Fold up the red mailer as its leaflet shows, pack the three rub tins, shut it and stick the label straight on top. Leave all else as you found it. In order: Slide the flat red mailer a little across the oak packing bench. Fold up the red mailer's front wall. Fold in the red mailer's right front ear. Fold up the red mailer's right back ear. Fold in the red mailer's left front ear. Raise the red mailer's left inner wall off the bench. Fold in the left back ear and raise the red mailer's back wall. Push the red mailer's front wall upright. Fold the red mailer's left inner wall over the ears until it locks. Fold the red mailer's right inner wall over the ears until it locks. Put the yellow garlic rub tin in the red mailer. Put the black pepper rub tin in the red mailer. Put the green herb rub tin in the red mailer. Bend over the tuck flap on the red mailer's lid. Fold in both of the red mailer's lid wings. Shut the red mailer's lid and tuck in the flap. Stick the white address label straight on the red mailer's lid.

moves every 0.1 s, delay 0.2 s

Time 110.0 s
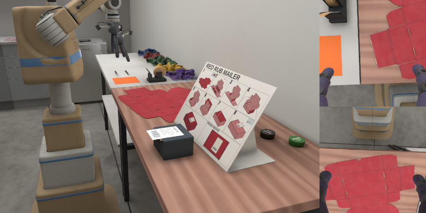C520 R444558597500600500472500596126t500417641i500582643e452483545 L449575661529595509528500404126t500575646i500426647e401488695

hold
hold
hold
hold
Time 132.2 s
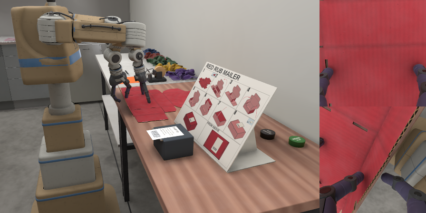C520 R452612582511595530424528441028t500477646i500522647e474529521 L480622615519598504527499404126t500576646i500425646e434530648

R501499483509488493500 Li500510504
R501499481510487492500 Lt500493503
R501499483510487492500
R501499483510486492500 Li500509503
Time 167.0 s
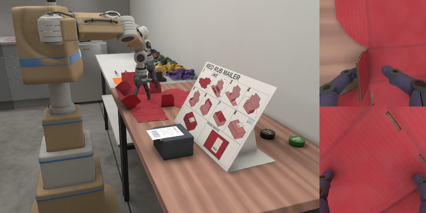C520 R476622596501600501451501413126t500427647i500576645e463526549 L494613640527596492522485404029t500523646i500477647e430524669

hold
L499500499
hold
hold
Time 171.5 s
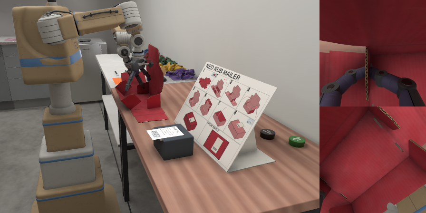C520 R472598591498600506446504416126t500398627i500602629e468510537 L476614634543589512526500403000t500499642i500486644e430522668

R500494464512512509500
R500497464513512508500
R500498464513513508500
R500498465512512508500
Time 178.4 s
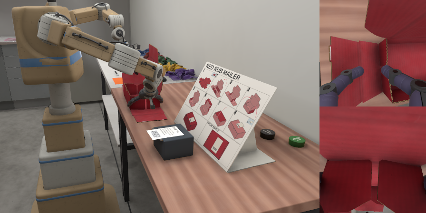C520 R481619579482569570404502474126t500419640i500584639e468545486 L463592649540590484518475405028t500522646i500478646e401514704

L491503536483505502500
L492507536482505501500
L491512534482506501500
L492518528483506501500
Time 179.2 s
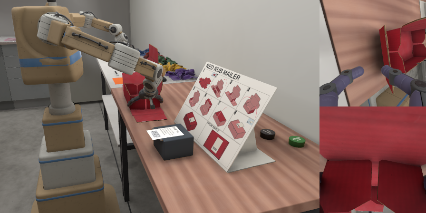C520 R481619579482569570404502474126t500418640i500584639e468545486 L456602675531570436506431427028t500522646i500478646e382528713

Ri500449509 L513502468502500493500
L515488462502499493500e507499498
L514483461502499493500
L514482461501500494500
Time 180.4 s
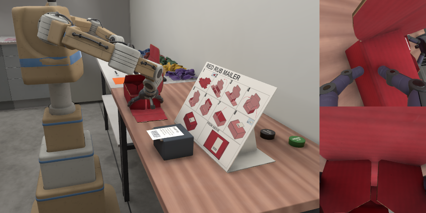C520 R481619579482570570404502473126t500418640i500583639e468544486 L470602637548561437487434426024t500518645i500478646e393536708

L501505494514493501500
L501504496515493502500t500503501
L502503497515493502500t500500501i500501500
L503504497515492501500t500493498i500507498
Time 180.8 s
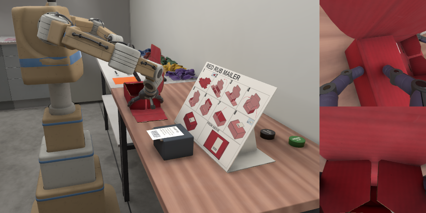C520 R481619579482570570404502473126t500417640i500583639e468544486 L471605634553570453494448415032t500526647i500478646e399534705

L503506498516491501500t500491498i500508498
L503506498516491501500t500491497i500508498e536488471
L503507498516491501500t500493498e537490465
L504510498517490500500
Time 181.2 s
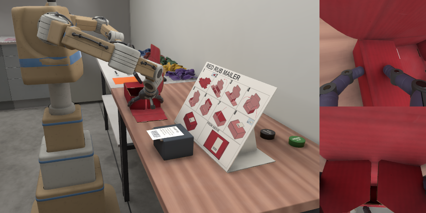C520 R481619579482570570404502474126t500417640i500583639e468545486 L472606633557579476505467406029t500525646i500479646e411530696

L504515499517489500500t500496499
L504519499516490502500
L503522500514491503500i500509498
L502523502509494502500t500497500i500511497
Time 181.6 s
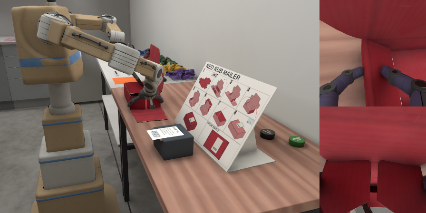C520 R481619579482569570404502474126t500417640i500583639e468544486 L474610633558581502518489402025t500521645i500479645e425530678

L502521504504497501500t500496500i500512497
L501515504t500495499
Lt500498499i500507498
Lt500501500i500503499
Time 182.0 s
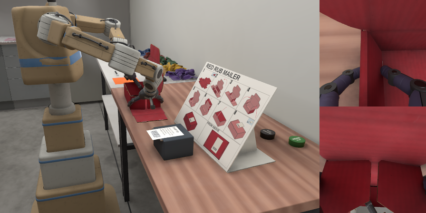C520 R481619579482569570404502474126t500417640i500583639e468544486 L475619634556582514525500403020t500519645i500482645e428535670

Lt500502501i500502500
Lt500502501i500501500
Lt500502501i500501500
Li500501500
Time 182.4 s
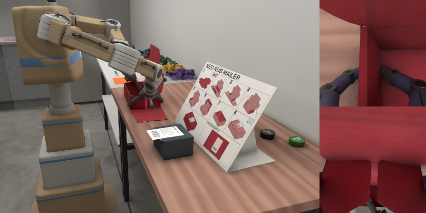C520 R481619579482569570404502474126t500417640i500583639e468544486 L475620634556582514525500403023t500521645i500481645e428535670

Li500501500
Li500500501
R497501500t500516506i500473509 Lt500497499i500505499
R496500501499502502500t500501501i500498502 L500499502t500492498i500512496
R495500501499503502500t500498499i500502499 L501499503500501500500t500487496i500517494
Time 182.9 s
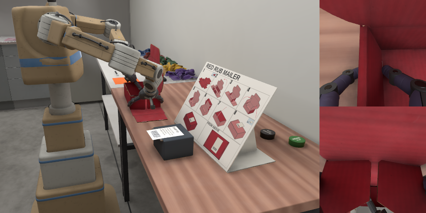C520 R481619579482569570404502474126t500417639i500583639e468544486 L475620634555582515525500403025t500523646i500481646e428535670

Rt500497498i500504498 Lt500489496i500515494
R498499501t500491493i500508496 L500498501t500490497i500516494
Rt500492494i500509495 Lt500491497i500517493
Rt500493495i500508495 L500499501t500490496i500518492
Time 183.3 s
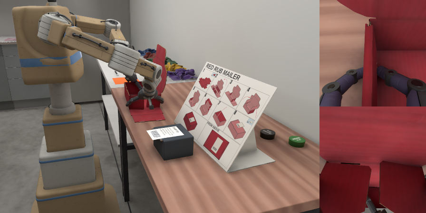C520 R481619579483570570403500476126t500410635i500590636e467545486 L476621635555582514525500403006t500512643i500489643e428535671

Ri500502499 L501499502500501500500t500495498i500509496
Rt500499500i500497501 Lt500493498i500510497
Rt500502502
Ri500498501 Li500511496
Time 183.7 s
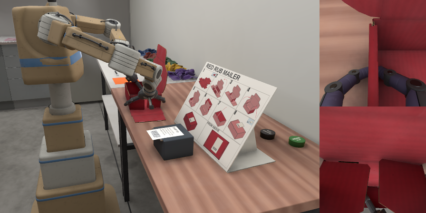C520 R480619579483570570403500476126t500403630i500596633e467545486 L477621635555582514524500403005t500512644i500491644e428535672

Rt500502502 Lt500491497i500513495
Rt500502501
Rt500502501
hold
L498498501t500490496i500514494
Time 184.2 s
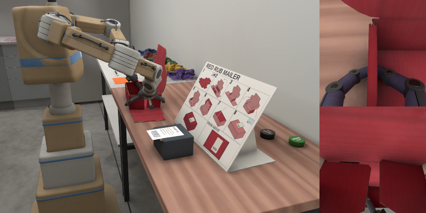C520 R481619579483570570403500476126t500406633i500594634e467545486 L477621635555582514524500403004t500512645i500491645e428535672

L498498502
hold
Rt500499500
hold
L498498500500500499500t500492497i500512495
L498498500501500494500t500494498i500509497
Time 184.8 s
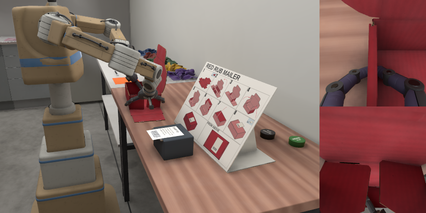C520 R480619579483570570403500476126t500406633i500594634e467545486 L477620636555582514524500403004t500512645i500491645e428535672

L497499500502500490500t500496499i500506498
L497501499502500490500t500497499i500505498
L498502499502500493500t500497499i500504499
L498503500502500495500t500497499i500503499
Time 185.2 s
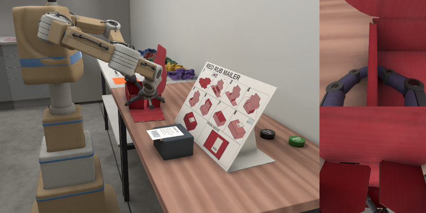C520 R480619579483570570403500476126t500406633i500594634e467545486 L477620636564575515524500403005t500512645i500490645e427537672

L497506500501500495500i500504498
L497508500502500494500t500496499i500506498
L496509500502500493500
L496509500502500493500t500495498
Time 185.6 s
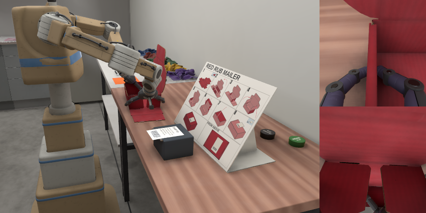C520 R480619579483570570403500476126t500406633i500594634e467545486 L477621636567573516524500403006t500512645i500490645e427539672

Li500508497
hold
L496509500
Rt500497497i500504498 Lt500496499i500506498
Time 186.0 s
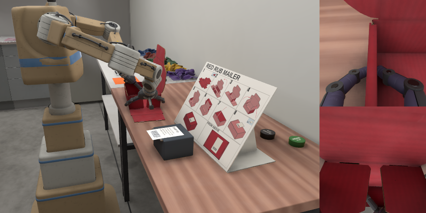C520 R480619579483570570403500476126t500406633i500594634e467545486 L477621636566573516524500403005t500512645i500490646e427539672

L500503500501503495500t500498499i500502499
R499498500i500503498 L503496499501505498500t500501500i500499500
R500495491 L501486499500504499500t500503500i500497500
R501493480500501500500 L496476498499502501500t500505500i500496500
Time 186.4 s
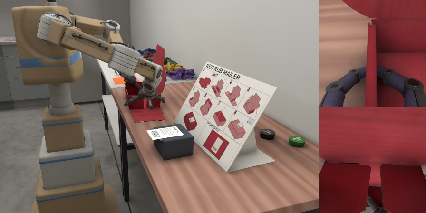C520 R480619579483570570403500476126t500403630i500597632e467545486 L477620636565574514521500402007t500513646i500489646e427536672

R501492473500502500500 L490471497499501504500t500516500i500484500
R501492473 L488472497499501506500t500526500i500473501
R502492474500501500500 L487474498499500506500t500533500i500465501e502474497
R502492475500502500500 L487476498499499506500i500473500e504468493
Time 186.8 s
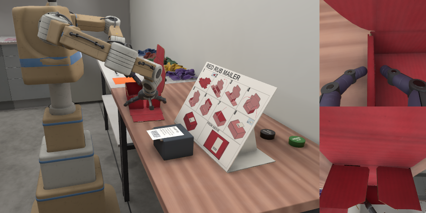C520 R482616569484570570402500478126t500403630i500597632e465542477 L475610634561578511518499402039t500530646i500474646e428529674

R503492474 L486475498499500507500e503464494
R502492475500501500500 L485476498500500507500t500504500e499467496
R501494484 L489484500e499477496
L495494500500499502500e499491499
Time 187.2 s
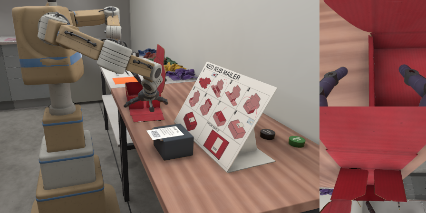C520 R483613557486570570402500480126t500403630i500597632e461539469 L469600634554584510519500402088t500553646i500448647e428514672

R499498501500500500500
hold
R498499501500500499500t500505504i500495503
R498498498499496496500t500512510i500487509 L500498493499500501500e502496493
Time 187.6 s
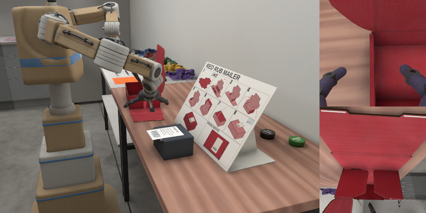C520 R483613556486570570402500481126t500403630i500597632e460538468 L468599634552585510519500402089t500553646i500448646e428512671

R499496495498491493500t500512509 L502498486499500503500e504490485
R499496494498488492500t500512509i500490507 L503497483499500504500e505493482
R499496495498488491500t500512507i500486508 L502497482499500504500e504497486
R499495495498489491500t500511506i500486507 L502498483499500504500e504499486
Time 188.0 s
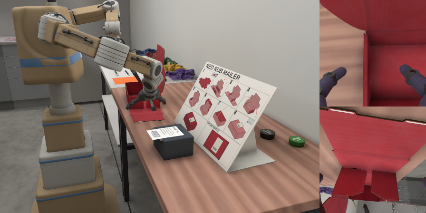C520 R483612554484572568405508470126t500416640i500585640e461536468 L469599628549587510519500402089t500553646i500448646e430509665

R498495495498489491500t500510503i500487504 L502498483499501504500
R498496495498488491500t500507501i500489501 L503498483499501504500
R499496495498488491500t500505500i500488500 L503499483499500503500
R499496494497488492500t500503500i500488500 L504503484499500503500
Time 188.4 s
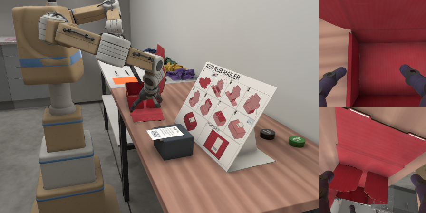C520 R483611551483576563413519454122t500430646i500568647e462533468 L471598621543590508519500402089t500553646i500448646e431508659

R499496494497489492500t500508500i500488500e505489505 L504507486499500504500
R499495495498489491500t500510500i500488500 L504511491499500504500
R499495495498488491500t500509500i500488500 L504514495499500503500
R499496494498488491500t500508500i500488500 L504516498499500503500
